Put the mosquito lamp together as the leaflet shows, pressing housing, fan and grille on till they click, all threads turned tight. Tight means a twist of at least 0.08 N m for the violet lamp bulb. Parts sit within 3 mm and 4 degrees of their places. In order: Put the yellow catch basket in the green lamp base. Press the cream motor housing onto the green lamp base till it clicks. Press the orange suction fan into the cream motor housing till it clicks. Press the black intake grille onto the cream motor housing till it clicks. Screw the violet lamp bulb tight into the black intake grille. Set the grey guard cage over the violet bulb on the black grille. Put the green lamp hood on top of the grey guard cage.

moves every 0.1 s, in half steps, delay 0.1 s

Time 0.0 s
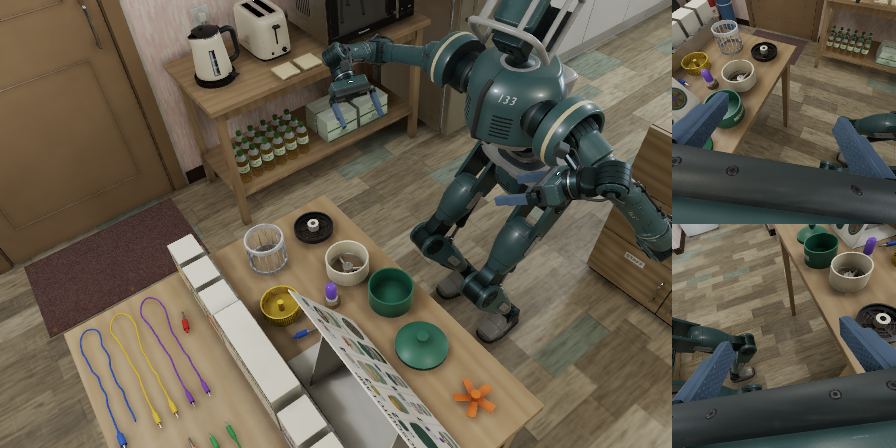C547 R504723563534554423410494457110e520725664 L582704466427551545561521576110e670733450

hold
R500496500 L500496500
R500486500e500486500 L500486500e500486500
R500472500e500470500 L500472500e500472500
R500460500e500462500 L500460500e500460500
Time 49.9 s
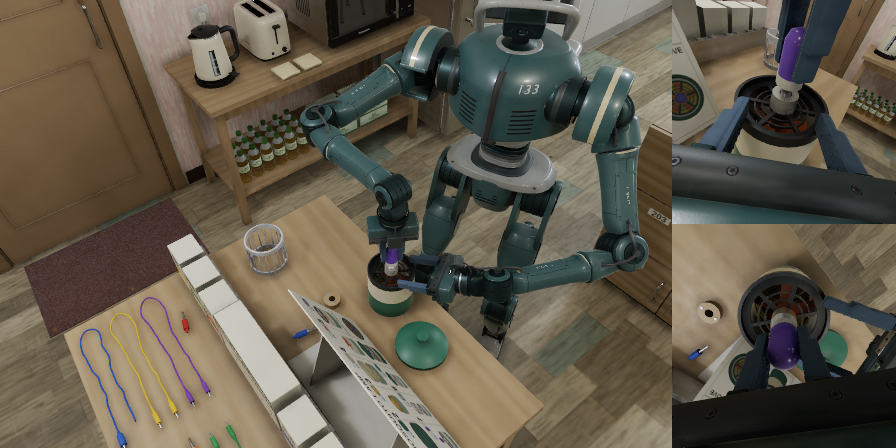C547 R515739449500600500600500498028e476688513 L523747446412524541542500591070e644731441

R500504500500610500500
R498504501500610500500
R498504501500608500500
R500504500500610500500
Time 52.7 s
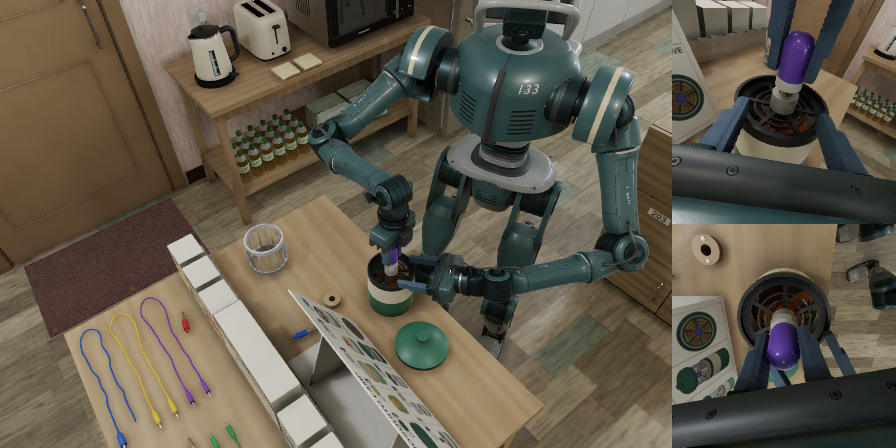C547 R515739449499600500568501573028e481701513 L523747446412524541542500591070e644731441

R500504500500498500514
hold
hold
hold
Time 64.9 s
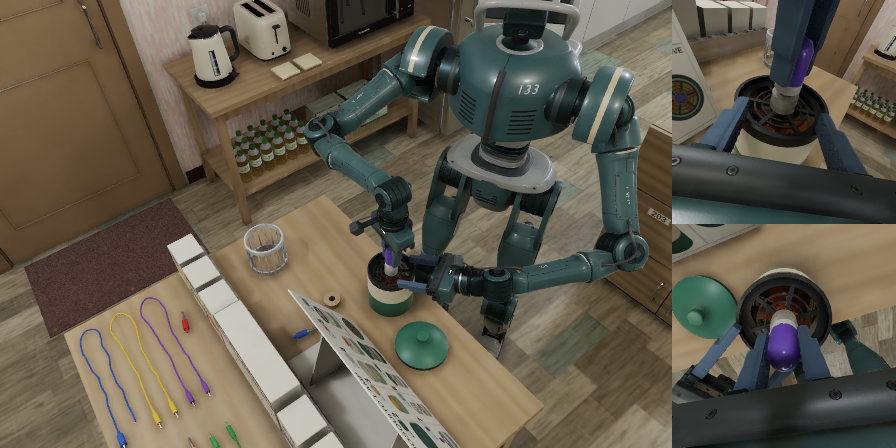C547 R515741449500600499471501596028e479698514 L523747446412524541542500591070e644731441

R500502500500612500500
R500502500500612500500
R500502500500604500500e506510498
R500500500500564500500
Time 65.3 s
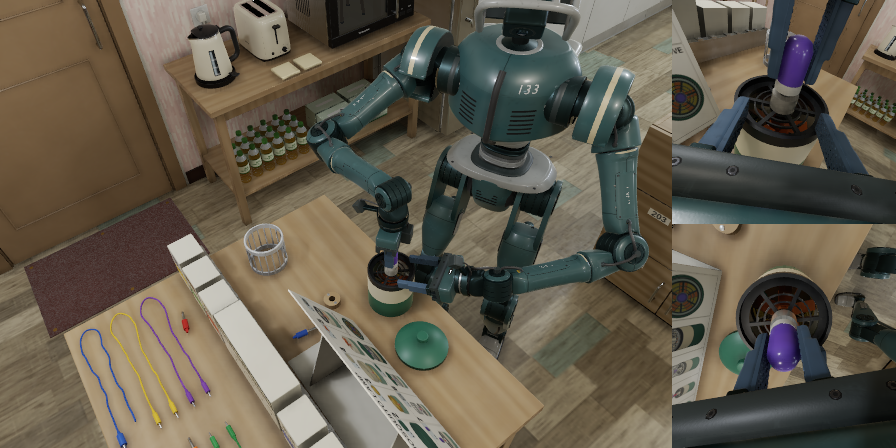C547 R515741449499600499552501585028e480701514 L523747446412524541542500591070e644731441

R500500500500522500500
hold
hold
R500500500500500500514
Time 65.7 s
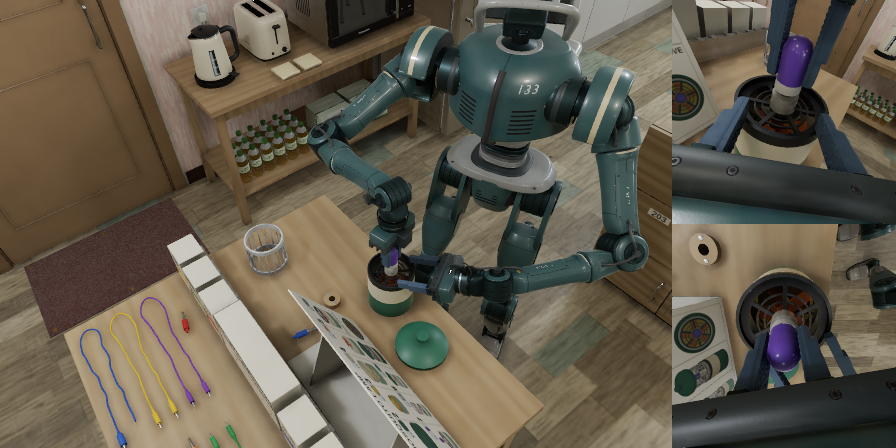C547 R515741449500600499568501574028e480701514 L523747446412524541542500591070e644731441

hold
hold
hold
R499502498500492500500
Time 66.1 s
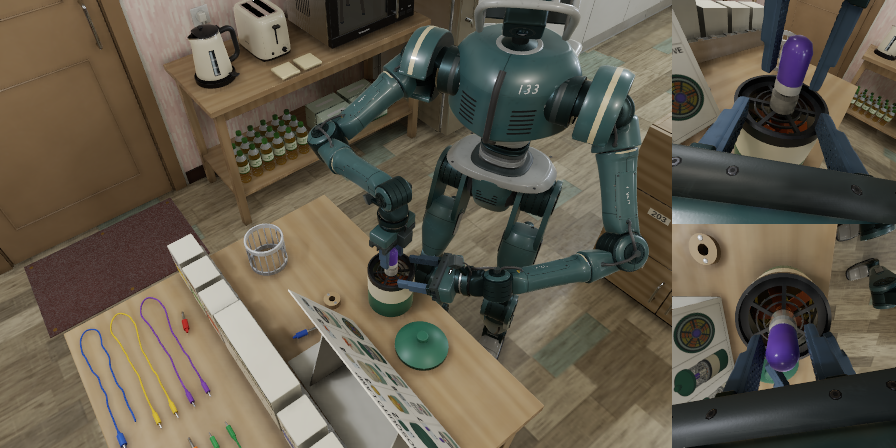C547 R516741449500600499568501574042e480701514 L523747446412524541542500591070e644731441

R499502498502452499500
R500500500502410499500
R498500501500392500500
R498500501500388500500
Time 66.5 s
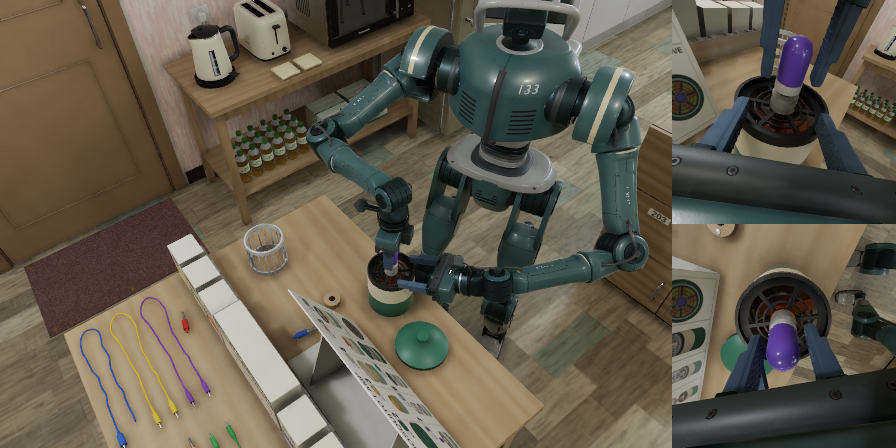C547 R516741449500600500518500598042e479699513 L523747446412524541542500591070e644731441

R499500498500388500500
R499500498500388500500
R500500500500388500500
R498500501500388500500
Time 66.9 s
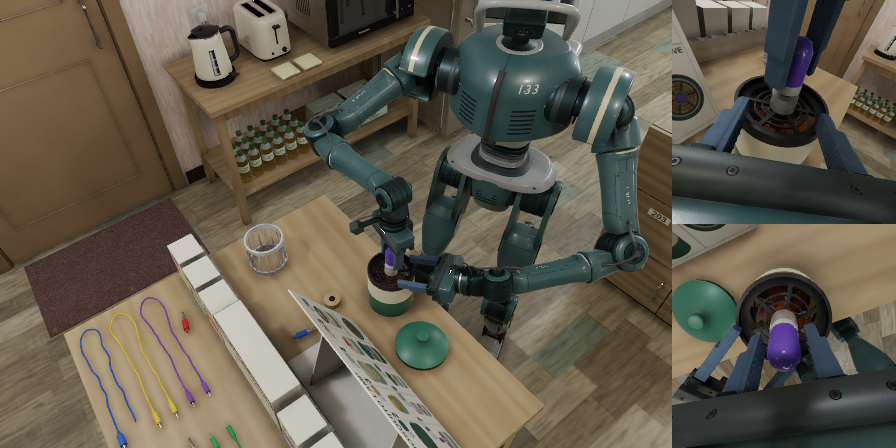C547 R515741449499600500446500584042e478696513 L523747446412524541542500591070e644731441

R497502499499390498500
R497502499500390500500
R500500500500388500500
R500500500502386499500
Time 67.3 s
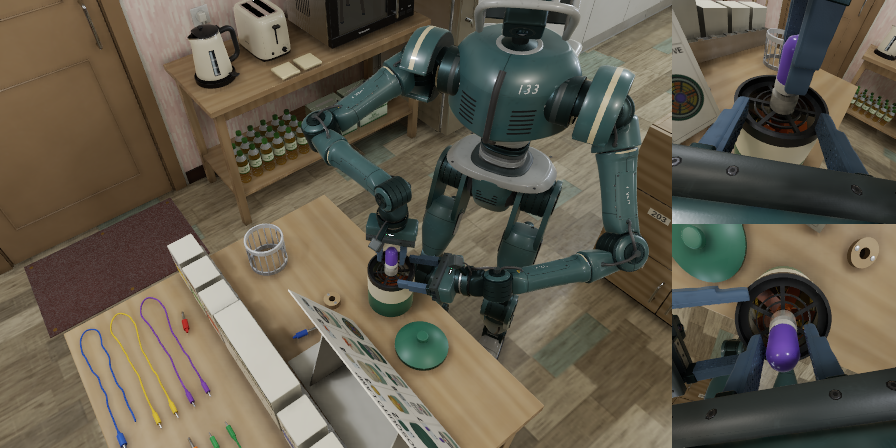C547 R515741449499600499400500505042e477692513 L523747446412524541542500591070e644731441

R499500498502388499500
R499502498500388500500
R499500498499388498500
R500500500500388500500
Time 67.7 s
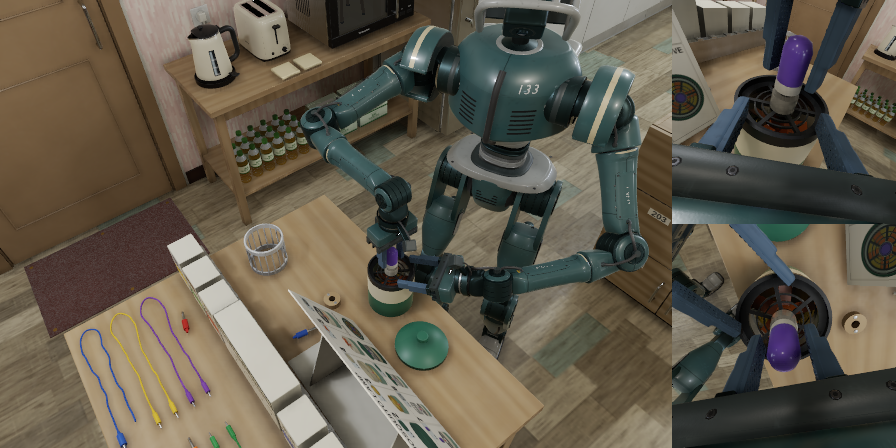C547 R515741449500600499423499436042e476690513 L523747446412524541542500591070e644731441

R499500498500388500500
R499500498502388499500
R497502499502388499500
R500502500500388500500
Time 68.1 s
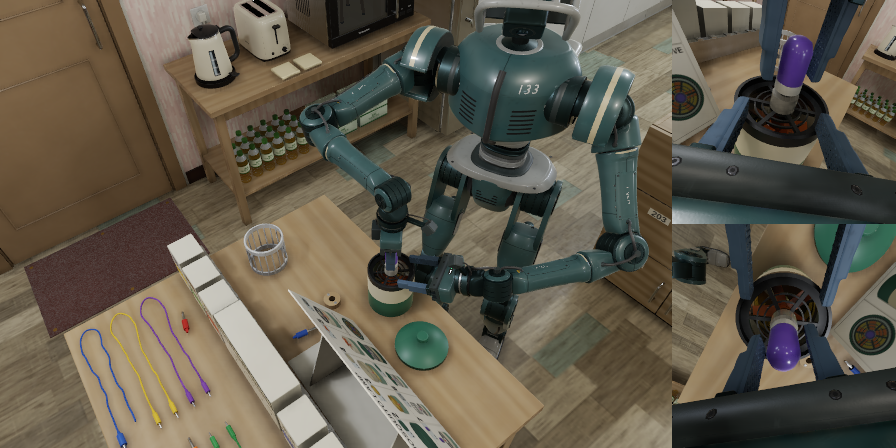C547 R515741449500600500498500400042e476687513 L523747446412524541542500591070e644731441

R500500500500388500500
R499500498500396500485
R499500498500436500500
R500500500502478499500
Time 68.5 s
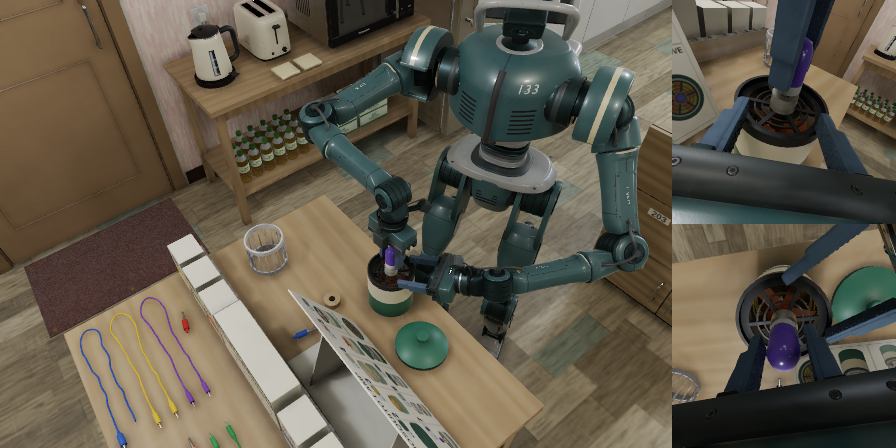C547 R515741449499600499570500429031e476685512 L523747446412524541542500591070e644731441

hold
R500502500500500500497
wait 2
R500502500500500500496
R500502500500508500508
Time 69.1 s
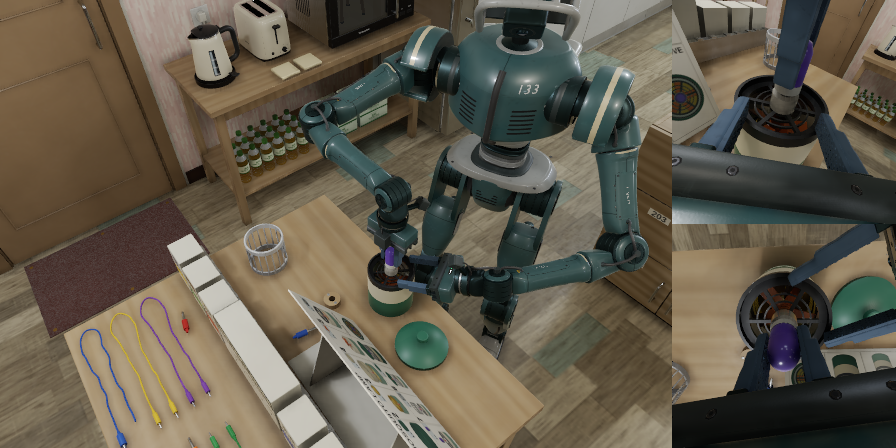C547 R515741449500600500572500430028e476685512 L523747446412524541542500591070e644731441

R500502500500548500500
R500502500500590500500
R500502500500608500500
R500502500500610500500
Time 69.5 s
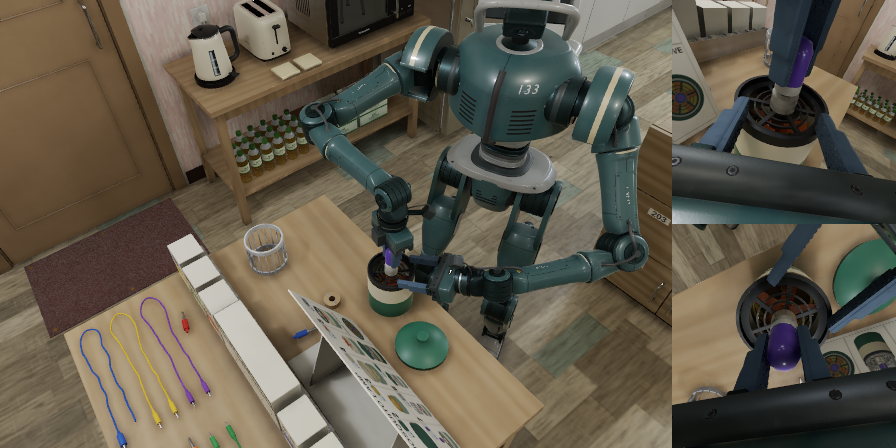C547 R515741449500600500533500406028e476686513 L523747446412524541542500591070e644731441

R500502500500610500500
R500502500500612500500
R500502500500612500500
R500502500500612500500
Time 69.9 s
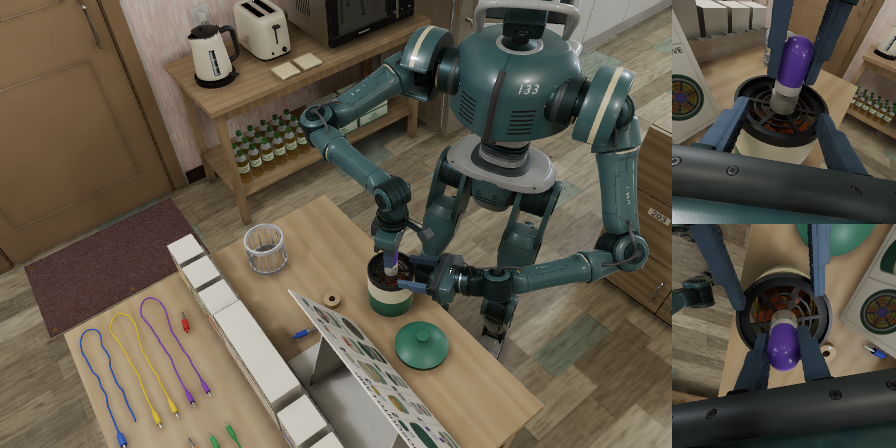C547 R515741449500600500451500413028e476688513 L523747446412524541542500591070e644731441

R500502500500612500500
R500502500500612500500
R500502500500612500500
R500502500500612500500
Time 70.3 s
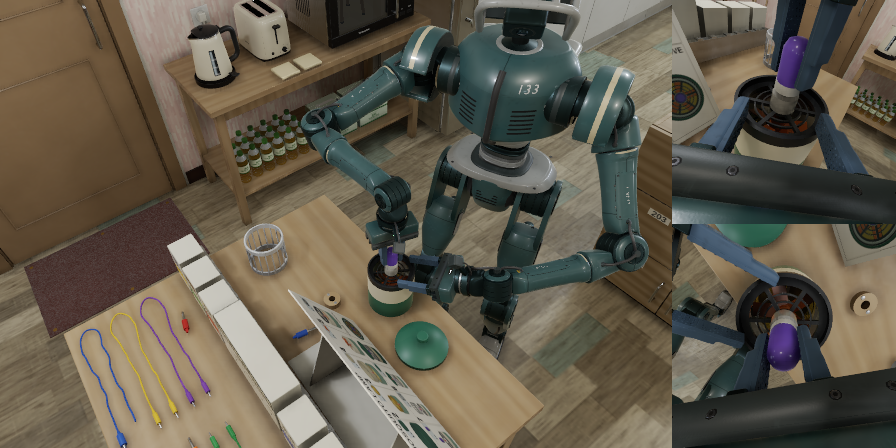C547 R515741449500600499402500479028e477691513 L523747446412524541542500591070e644731441

R500500500500612500500
R500500500501612502500
R500500500501612502500
R500500500500612500500
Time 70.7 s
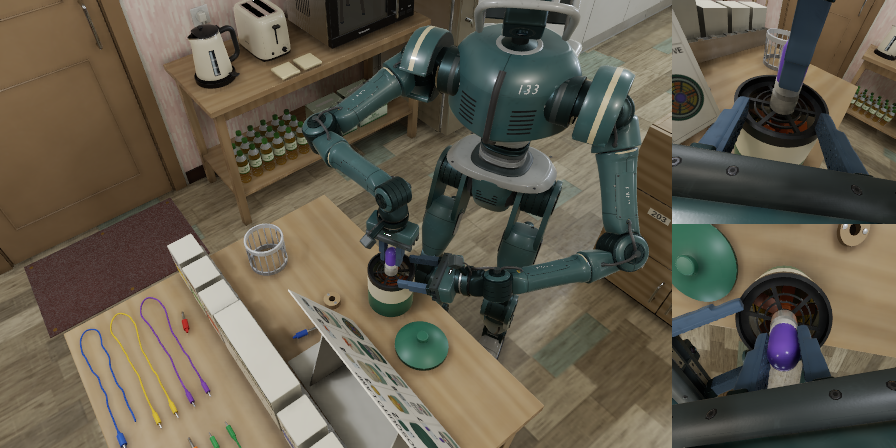C547 R515741449500600499426500568028e478695514 L523747446412524541542500591070e644731441

R500500500500612500500
R500500500500612500500
R500500500500614500500
R500500500500614500500
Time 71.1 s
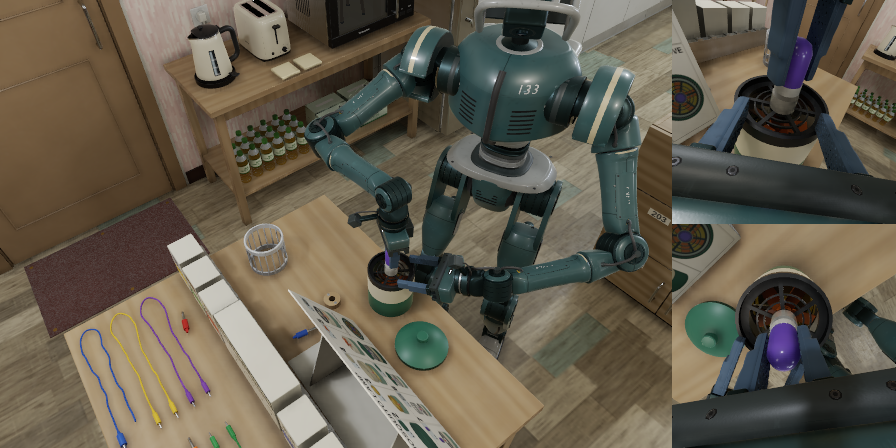C547 R516741449500600499502501600029e479699514 L523747446412524541543500590070e644731441

R497502499500614500500
R497502499500606500500
R497502499500566500500
R498502501500524500500
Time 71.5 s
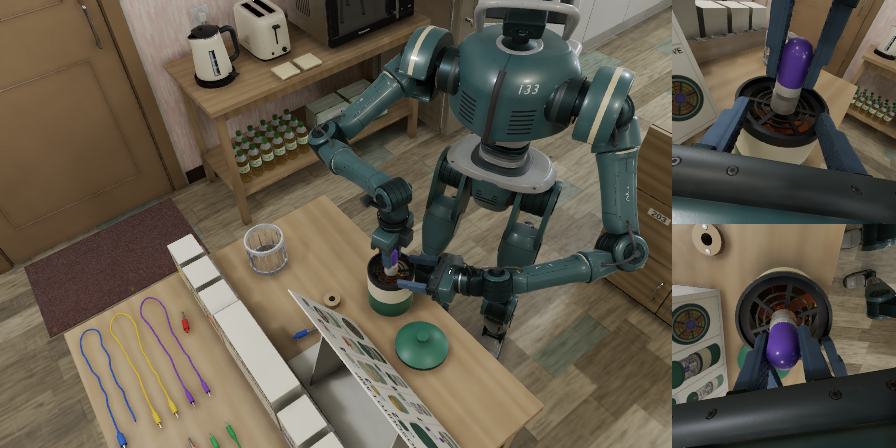C547 R515741449499600500566501575028e481702514 L523747446412524541543501590070e644731441

hold
hold
R499502498500500500519
hold
hold
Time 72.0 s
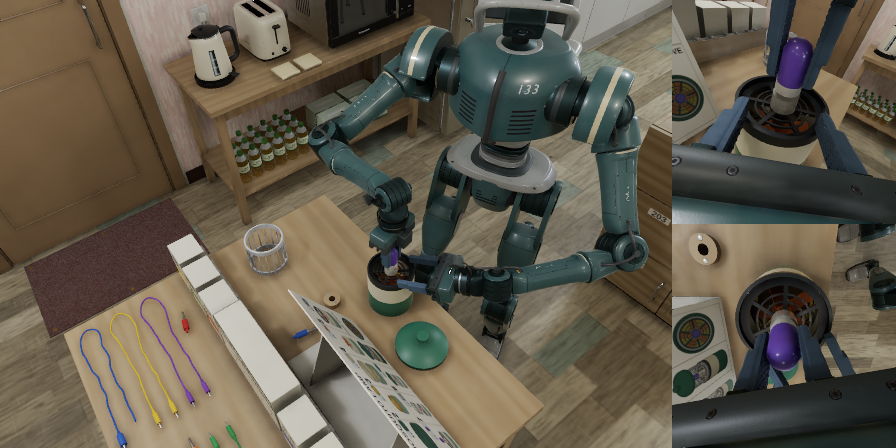C547 R515741449499600500567501574038e481702514 L523747446412524541543501590070e644731441

hold
hold
hold
R500472500 L522494489
R498442501e491466490 L542474480
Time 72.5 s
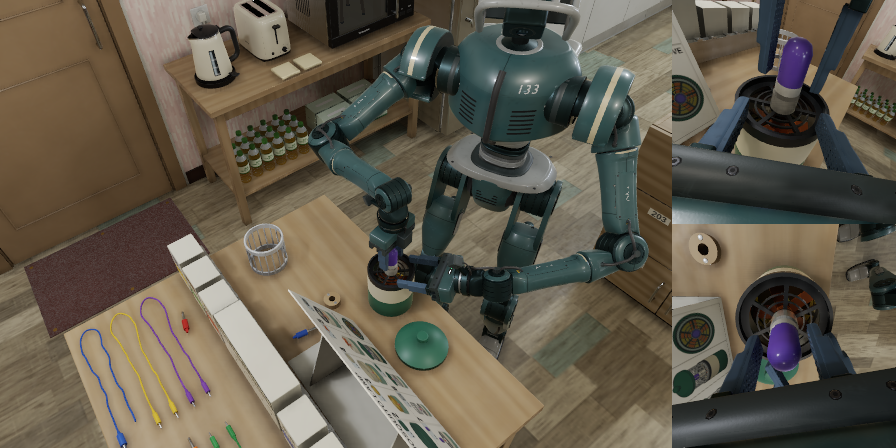C547 R515741449499600500567501574047e481702514 L523747446412524541543501590070e644731441

R492432502501496502500e483446493 L547462477501496496500
R479440507499492504497e476436503 L539464477501494491500
R454460515498480507500e470452524 L528474476503488482500
R436482523496468508500e468474544 L524482476504480473497
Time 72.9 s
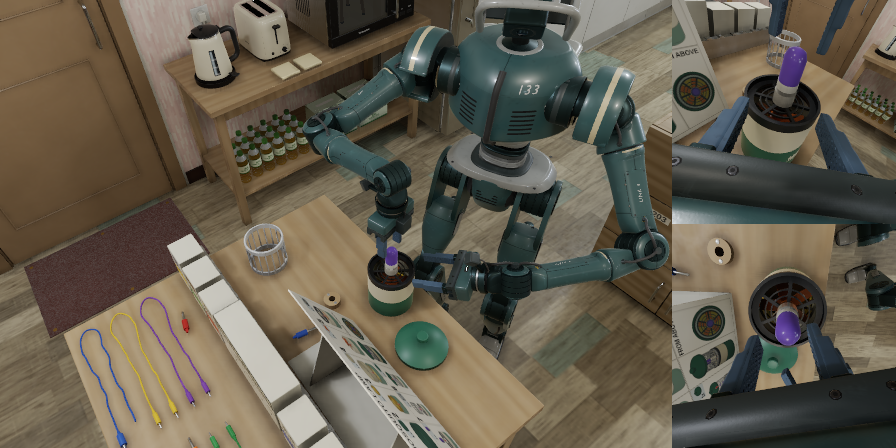C547 R513728450498600499565502576047e477692513 L532741441412527539540498592071e653726438

R426504526495462510500 L522486476505478471500
R424518526495462512497 L522488476505476471500
R426526526498462513500 L521490474505474471500
R426526526498464513500 L523486474505474471500
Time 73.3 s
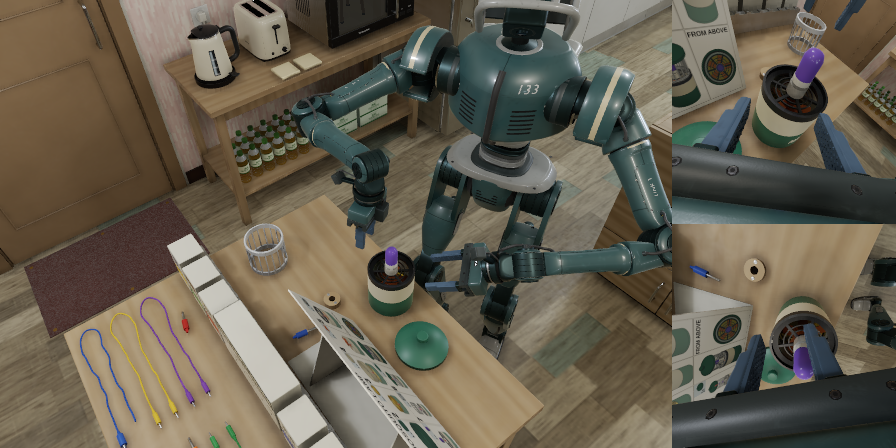C547 R496729456490599494539510592041e469688527 L537737435415546525521488597068e659713429

R424526526498464513500 L523486474506474473500
R425526528499462515496 L523486474504472473496
R426526526499462515500 L524486476505472475500
R426526526500464515500 L524486476503470476497
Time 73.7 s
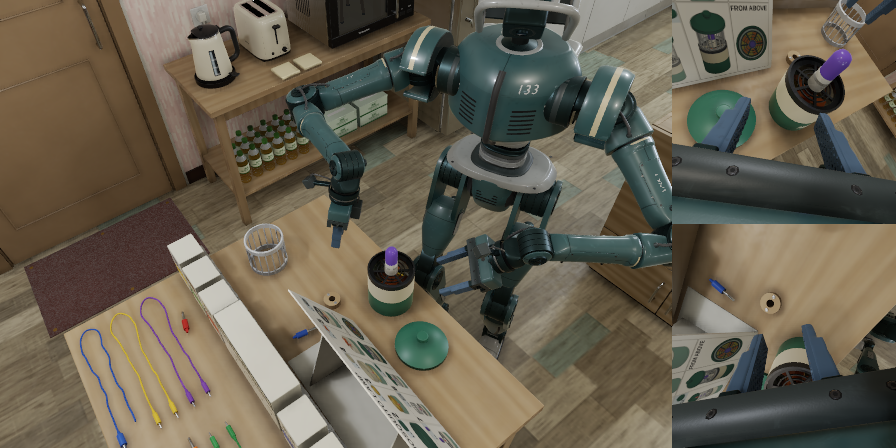C547 R480734462482598488510514599037e466688540 L542734430423562510499482598064e660708426

R426526526501464516500 L524486476501470477500
R426526526501464516496 L524484476502470479500
R426526526503464516500 L524484476502470479500
R426526526504464518500 L524484476502468479497
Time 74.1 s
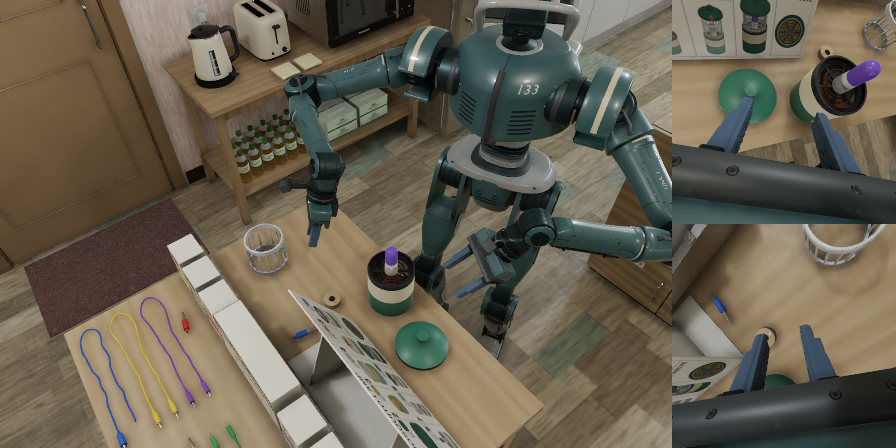C547 R465739467475595484485513598033e465687549 L547731425432573497477483596062e658705424

R426526526504464518500 L524484476500468479500
R426524526505466517497 L526484477498468482500
R432524524505468517500 L526484477496468482500
R443520520503472516500 L526482477496468482497
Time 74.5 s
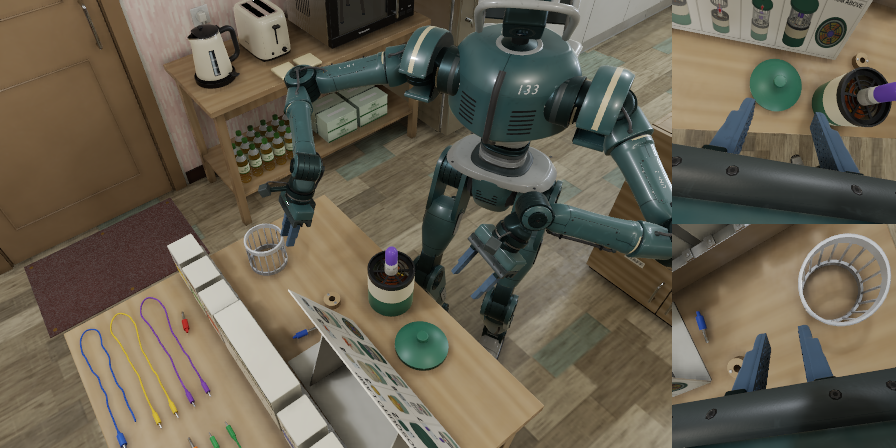C547 R447745473467592479455504589030e465687560 L553727419449584480449489585059e653701421

R468512512503484510500 L526482475496466482500
L524484478495468485500
R499500498 L517490486495482491500
L505496496499494496500
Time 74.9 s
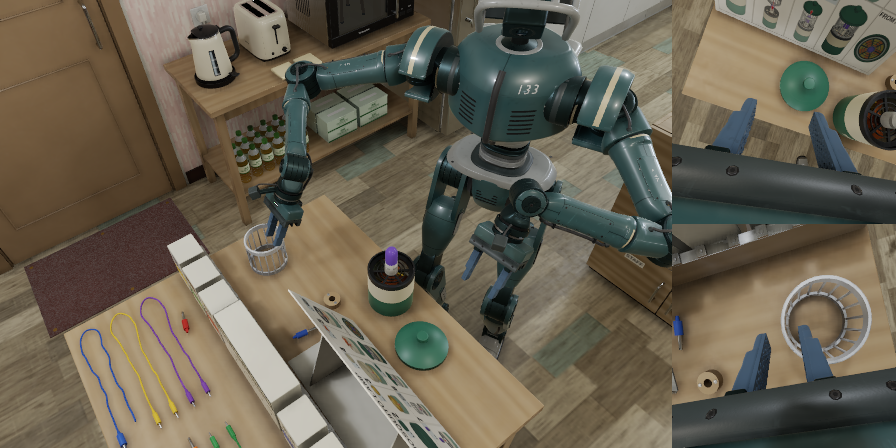C547 R441748475464590477446500584030e465686562 L558723414465588467430499571056e648698419

L500500500
hold
R499502498
R494516494
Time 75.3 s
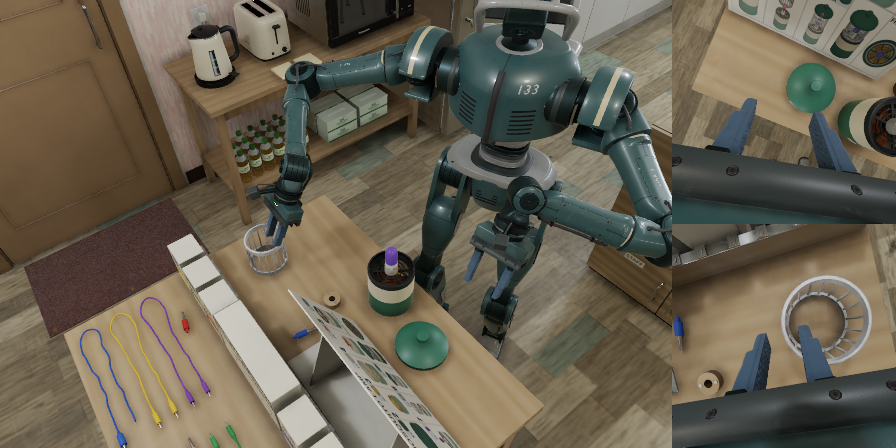C547 R441748475463590477446500584030e465686561 L559723414466588467429500571056e648698419

R486534490
R487540492e500508487
R494538495498500501500e501508489
R497534499e502510493
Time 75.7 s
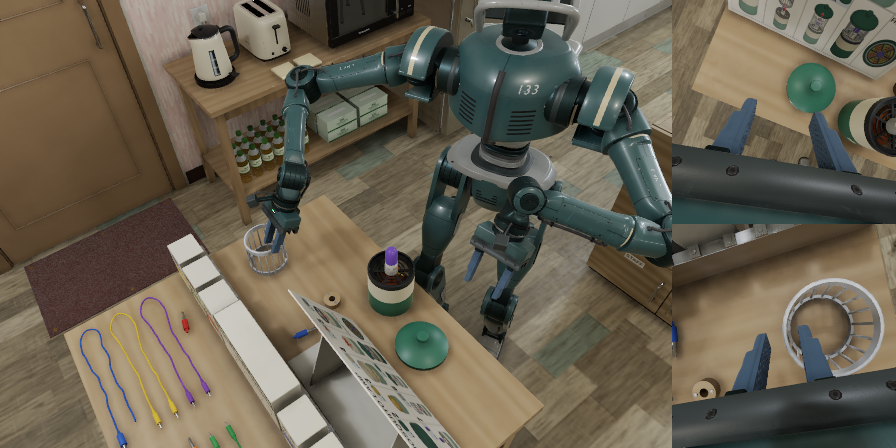C547 R439755473464590477446500584030e465689559 L559723414466588467429500571056e648698419

R500532500
R500520500
hold
hold
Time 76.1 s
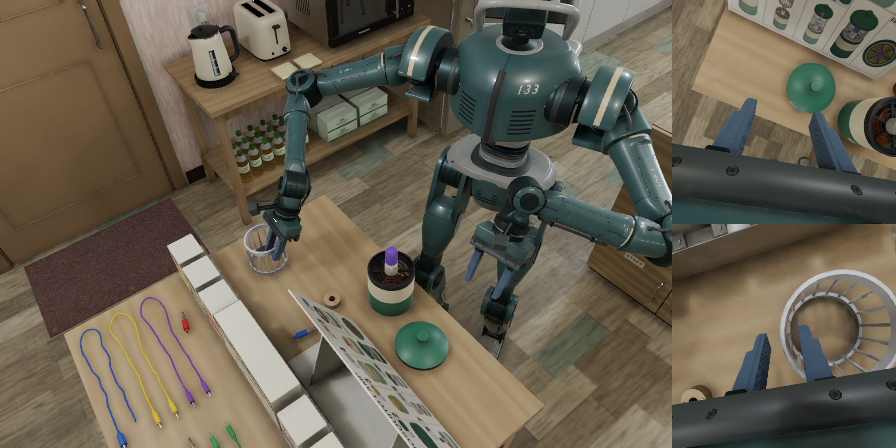C547 R438760473463590477447500585030e465690558 L559723414466588467429500571056e648697419

R500500500499500498470
hold
hold
hold
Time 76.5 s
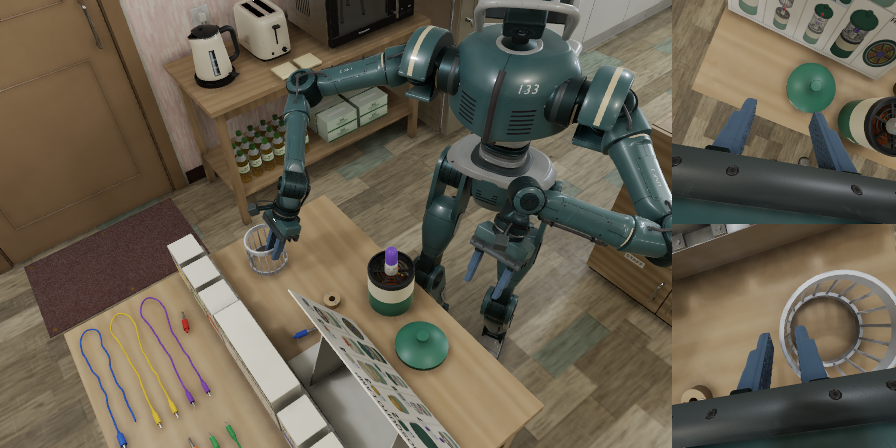C547 R438760473464590476447501585019e465690558 L559723414466588467429500571056e648698419

hold
hold
hold
hold
R510474497500498500500
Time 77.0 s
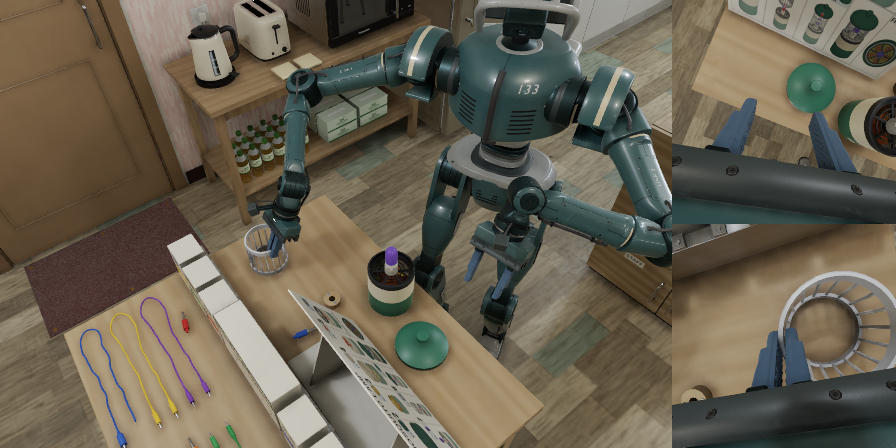C547 R438760473464590476447501585005e465690558 L559723414466588467429500571056e648697419

R521446493500496500500
R546436485502488499500
R573440479503482497500
R584440473501478497500
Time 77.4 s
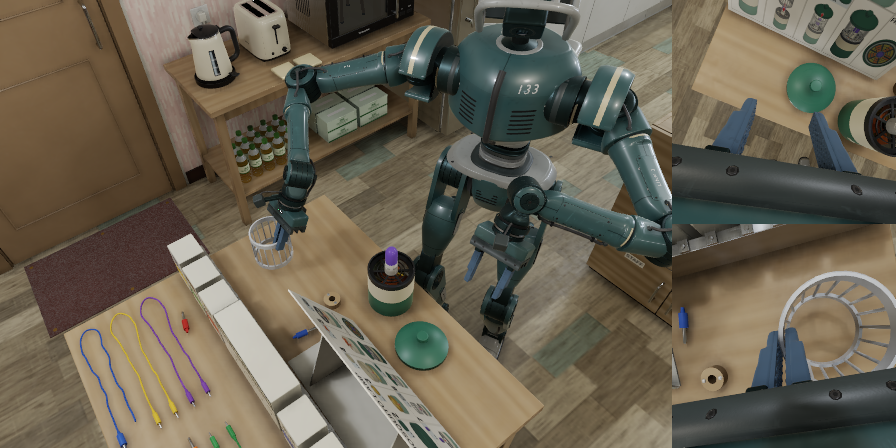C547 R446749471466591475441501581005e465688559 L559723414466588467429500571056e648697419

R586440473501478497500
R586440473502478499500
R586440473502478499500e496482468
R586440473501478497500
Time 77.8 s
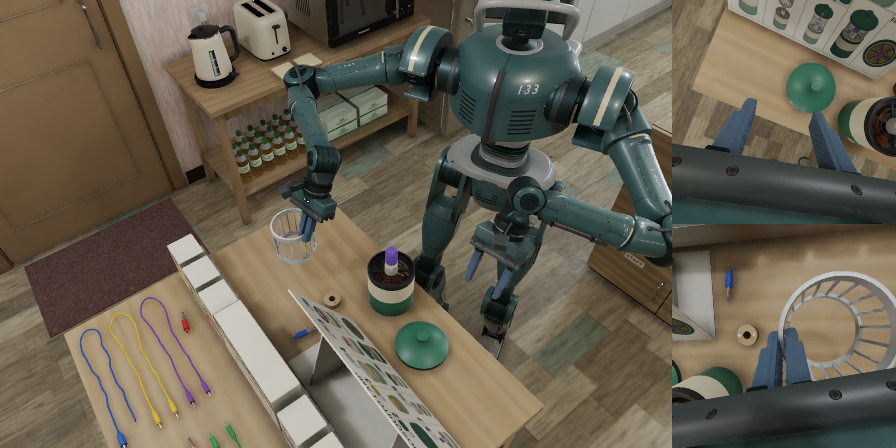C547 R467734464472591470427500568005e464684553 L559723414466588467429500571056e648698419

R586440473499478498500
R586442473500478500500
R586440473500478500500
R586440473500478500500
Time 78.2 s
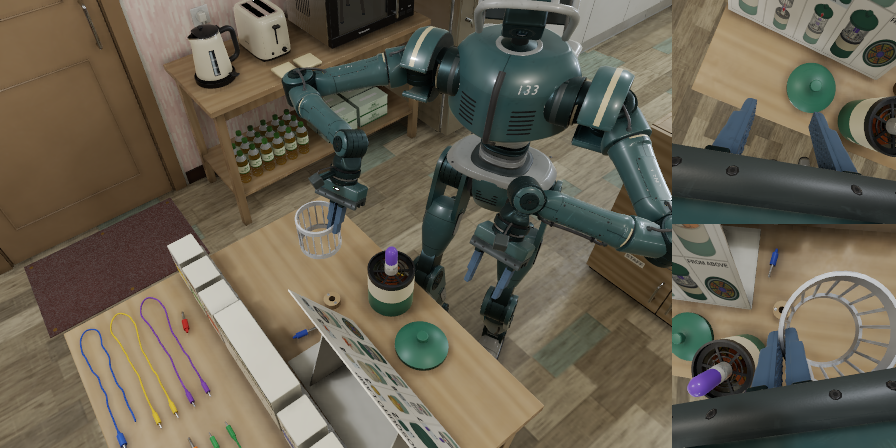C547 R484723459477591466418500557005e464682546 L559723414466588467429500571056e648698419

R586440473500478500500
R588442474499476498500
R590446473497476499500e517472436
R593462470498478501500
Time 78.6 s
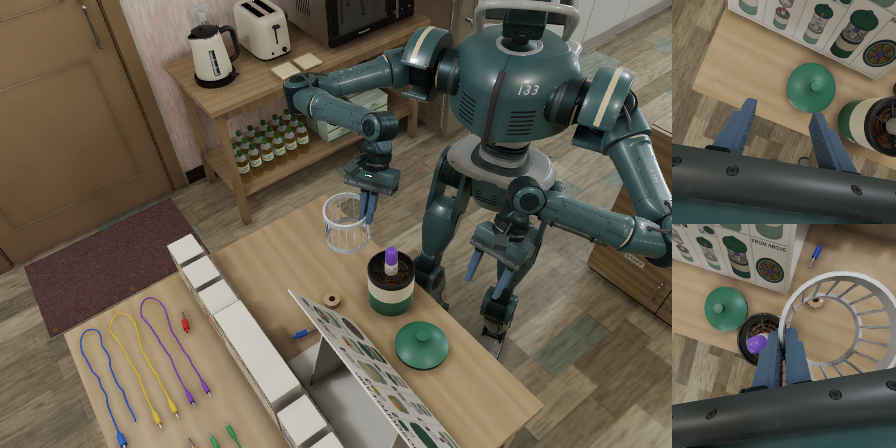C547 R504710453484591462409501541005e466678532 L559723414466588467429500571056e648698419

R597480469498478501500
R591504471498480501500
R576526476496482501500
R546552485
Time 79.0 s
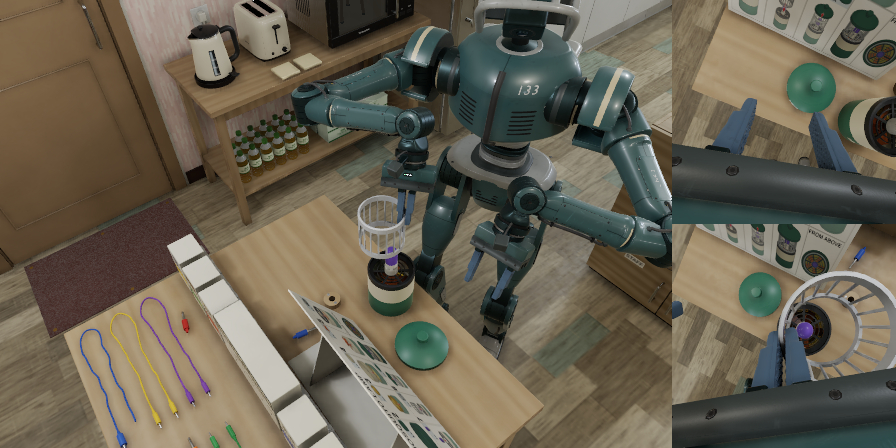C547 R526708446489590458403500525005e474676514 L559723414466588467429500571056e648698419

R517570495500496500500
R504572501
R501560502
R498534501
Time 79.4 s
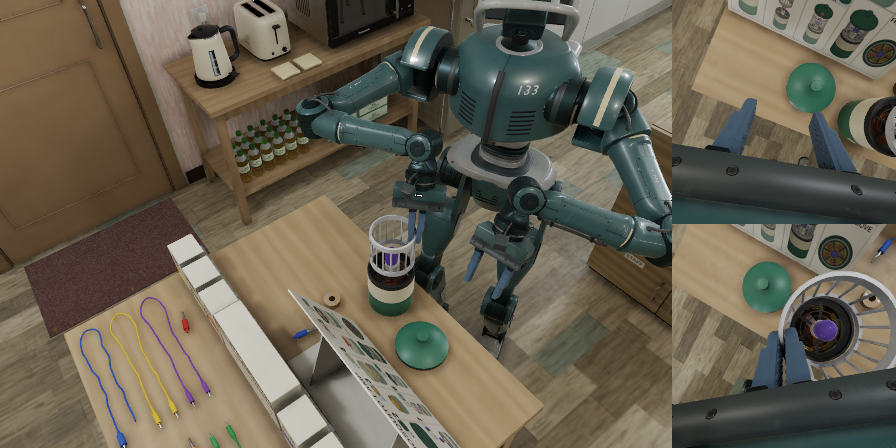C547 R528722446490590458403500523005e475682514 L559723414466588467429500571056e648698419

hold
hold
R500500500
R500502500
R498514501
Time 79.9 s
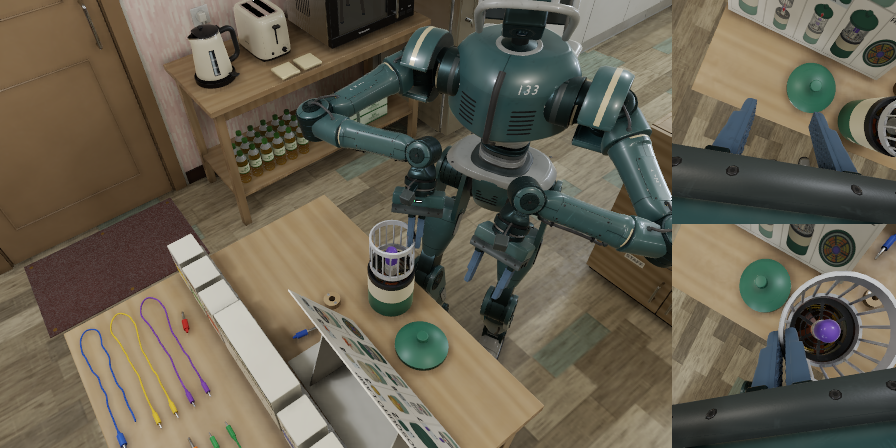C547 R528725445490590458403500523005e475684514 L559723414466588467429500571056e648698419

R498524501
R497524499
R500516500
R500514500
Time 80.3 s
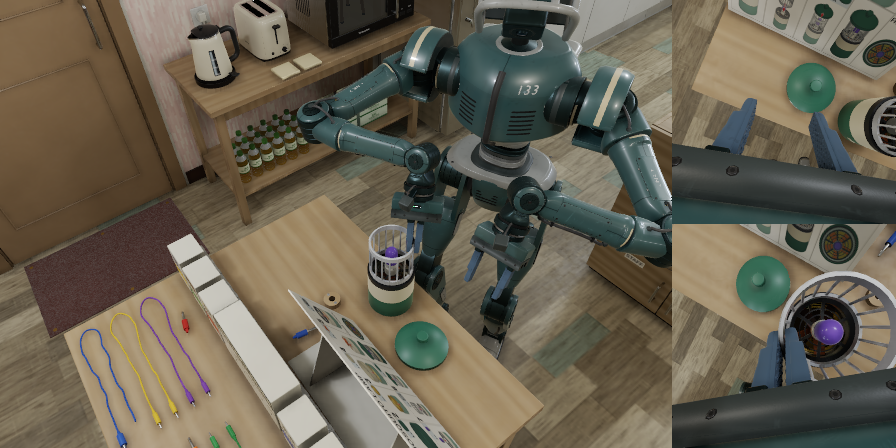C547 R527729445490590458403500523005e475686515 L559723414466588467429500571056e648698419

R500514500
hold
hold
hold
R500500500500500500518
